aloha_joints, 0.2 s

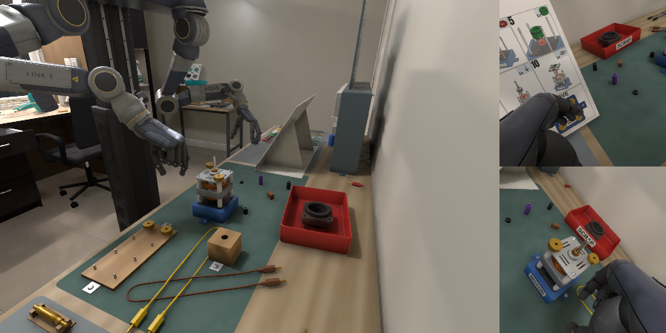R joints 78 63 -122 124 32 -49 30, 358 -143 943, 0 0 -100, 82 57 0, 20, tips 15 23 124, 15 71 126, 6 44 72, -10 40 64, -21 39 57. L joints 10 -26 48 113 63 -87 -43, 242 305 903, 1 -42 -91, -100 -2 0, 95, tips 15 8 124, 21 -101 126, 4 -102 125, -13 -102 121, -28 -100 105. Torso joints 685. Base. Camera 855 -502 1202, -53 75 -39, 81 59 2
[0.169, -0.456, 0.838, 1.969, 1.092, -1.520, -0.748, 0.99, 0.015, 0.008, 0.124, 0.021, -0.101, 0.126, 0.004, -0.102, 0.125, -0.013, -0.102, 0.121, -0.028, -0.100, 0.105, 1.353, 1.095, -2.126, 2.162, 0.558, -0.848, 0.520, 0.21, 0.015, 0.023, 0.124, 0.015, 0.071, 0.126, 0.006, 0.044, 0.072, -0.010, 0.040, 0.064, -0.021, 0.039, 0.057, 0.685, 0.000, 0.000, 0.000]

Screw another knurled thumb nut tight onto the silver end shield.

[0.169, -0.456, 0.837, 1.969, 1.092, -1.520, -0.748, 0.99, 0.015, 0.008, 0.124, 0.021, -0.101, 0.126, 0.004, -0.102, 0.125, -0.013, -0.102, 0.121, -0.028, -0.101, 0.104, 1.507, 1.105, -2.250, 2.104, 0.505, -0.710, 0.486, 0.21, 0.015, 0.022, 0.124, 0.015, 0.071, 0.125, 0.006, 0.044, 0.073, -0.010, 0.040, 0.065, -0.022, 0.040, 0.058, 0.685, 0.000, 0.000, 0.000]
